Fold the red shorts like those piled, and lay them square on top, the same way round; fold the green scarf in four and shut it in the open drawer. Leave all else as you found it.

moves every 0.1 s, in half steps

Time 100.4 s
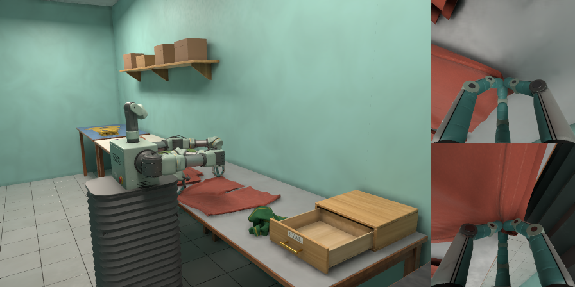C512 R432669708493600501407494464002t500490643i508504643m492504643e492605665 L496668790505600503480498598000t500510643i507496642m496496641e425606770

R507446485504500506500 L506416479511500487500
R509446485504500506500 L510416477511500487500
R511446485506500506500 L512418475509500489500
R513448483506500506500 L516418475509500489500
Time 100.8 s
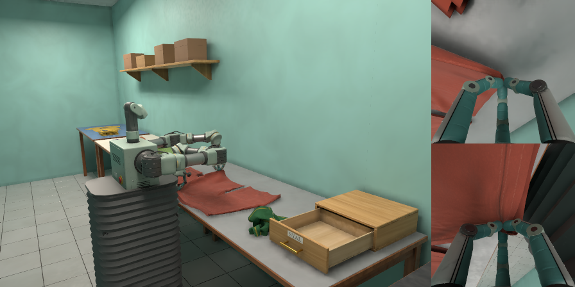C512 R434662706490599503407492463002t500490643i508504643m492504643e495601661 L498655787511599509480493598000t500510643i507496642m496496641e421599773

R515448483506500506500 L518418475509500489500
R515448481506500506500 L520420470511500489500
R517448481506500506500 L524422468511500491500
R518450479506500506500 L525424466511500491500
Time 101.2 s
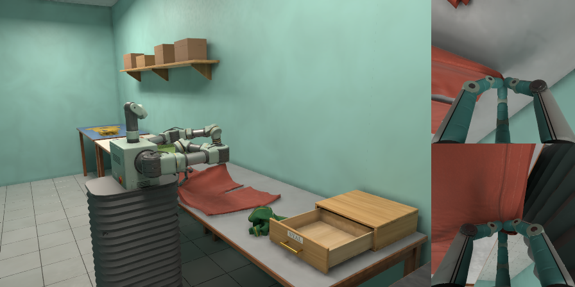C512 R436654704487599507408491463002t500490643i508504643m492504643e498598656 L501643784517598514480489597000t500510643i507496642m496496641e421593773

R520452478506500506500 L527426466509500491500
R520454476506500506500 L529428464509500489500
R522456474506500506500 L531432460509500489500
R524456474508500505500 L535434457509500489500
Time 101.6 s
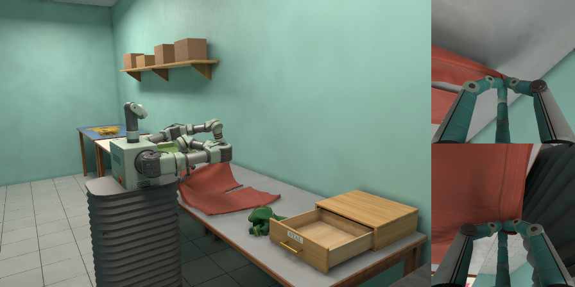C512 R439647701484598511408489463002t500490643i508504643m492504643e501595649 L506633779521596519479485597000t500510643i507496642m496496641e423587770

R526460472506500506500 L537438455509500491500
R522464474506500506500 L533446459507500491500
R518472479504500504500 L525458466506500494500
R511482485 L516472479
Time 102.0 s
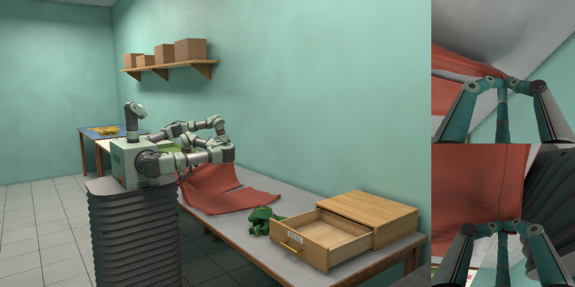C512 R443641697481597514408488462002t500490643i508504643m492504643e504593641 L512624773526594523478482596000t500510643i507496642m496496641e427582765

L507484487
hold
hold
hold
hold
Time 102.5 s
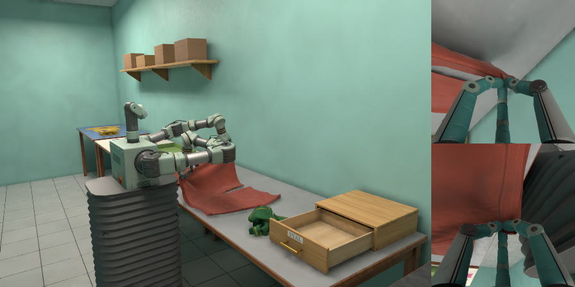C512 R444641696481597515408488462002t500490643i508504643m492504643e505593640 L513623772526594523478482596000t500510643i507496642m496496641e428581764

hold
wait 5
B500498498
B501490488
B502476471
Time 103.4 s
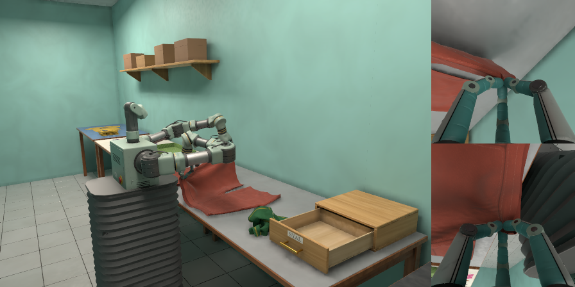C512 R445641695482597514408488463002t500490643i508504643m492504643e505593637 L514623770527594523479483596000t500510643i507496642m496496641e430581762

B503460454
B504449442
B504446438
L498494494502500500500 B503449441
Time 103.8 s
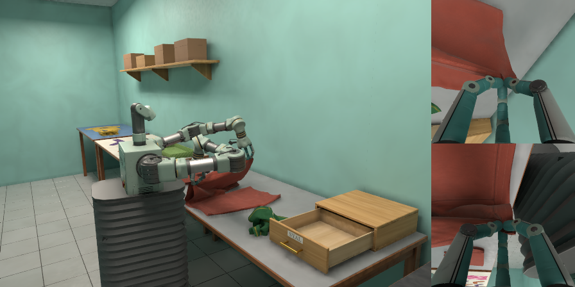C512 R465641663484597518403487480002t500490643i508504643m492504643e513593601 L547623724530594519497482598000t500510643i507496642m496496641e458581737

B503459452
B502474469
hold
hold
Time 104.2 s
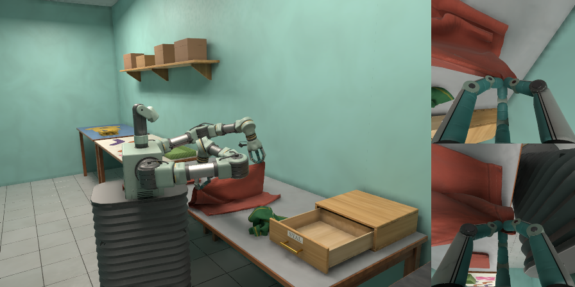C512 R470640649486597519402488487002t500490643i508504643m492504643e514593581 L556622704532593517504481598000t500510643i507496642m496496641e472581721

hold
hold
hold
hold
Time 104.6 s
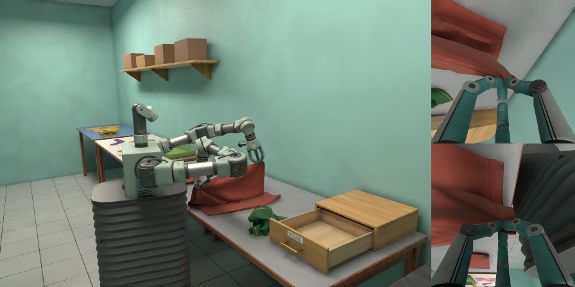C512 R470641651486597519402488487002t500490643i508504643m492504643e514593581 L556623706532593516504482598000t500510643i507496642m496496641e471581720

hold
hold
hold
hold
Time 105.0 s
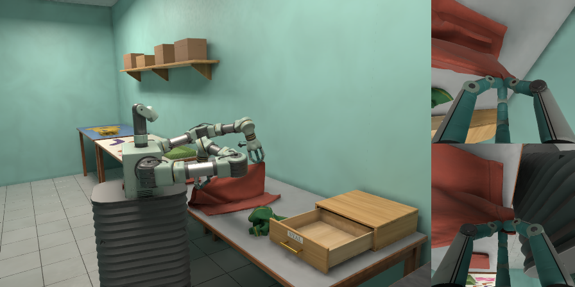C512 R470641651486597519402488487002t500490643i508504643m492504643e514593580 L556623706532593516504482598000t500510643i507496642m496496641e472581720

hold
hold
hold
hold
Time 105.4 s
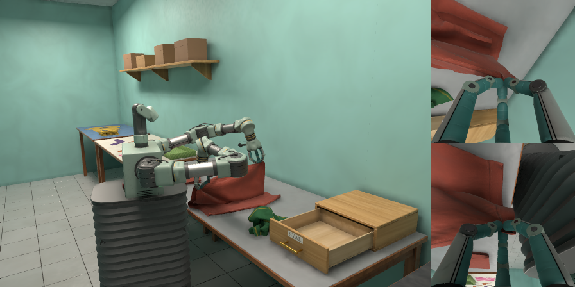C512 R470641651486597519402488487002t500490643i508504643m492504643e514593581 L556623706532593516504482598000t500510643i507496642m496496641e472581720

hold
hold
hold
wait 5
R506500498 L508500495500502498500
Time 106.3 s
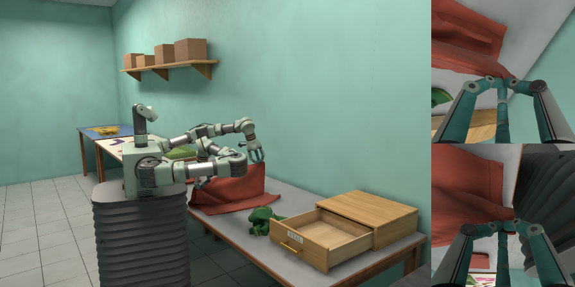C512 R470641651486597519402488487002t500490643i508504643m492504643e514593581 L556623706532593516504482598000t500510643i507496642m496496641e472581720

R516502499500502502500 L519502490502504496500
R528504498502504502500 L537508485503506492500
R538508497502506504500 L549514480503506490500
R542512495 L554520476503508488500
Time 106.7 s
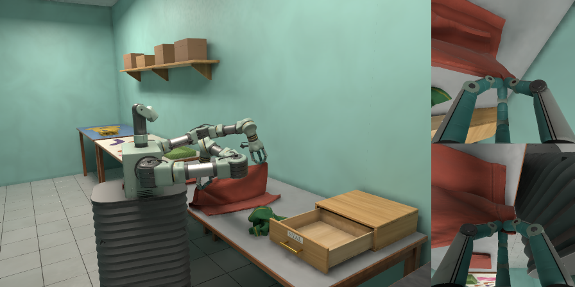C512 R473641651485597520402487489002t500490643i508504643m492504643e514594578 L560624704535592516506481598000t500510643i507496642m496496641e474583717

R542514493502506504500 L554522474503510486500
R535516489504506502500 L548526474505510486500
R529518488504506502500 L540528473505508486500
R523522484 L534534471503506486500
